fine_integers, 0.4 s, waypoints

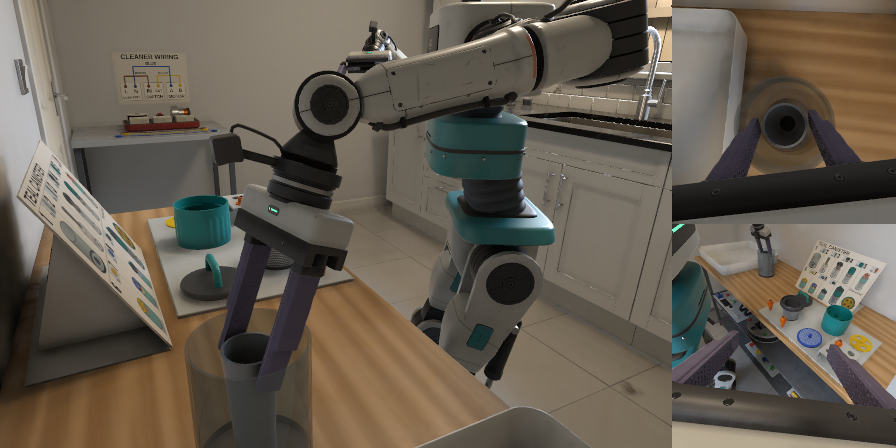R 314 -262 336, 19 85 -48, 97 -24 -4, 128. L 378 712 140, 27 26 -93, 69 -72 0, 69. Camera 261 1101 429, 8 -94 -34, -100 -8 1
31406,-26160,33570,-17952,-13651,-10178,12800,37818,71199,13980,-27400,-10953,-5296,6869

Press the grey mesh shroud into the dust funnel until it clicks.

31417,-26149,33563,-17987,-13621,-10200,12800,37805,71207,16980,-27362,-10860,-5338,6869
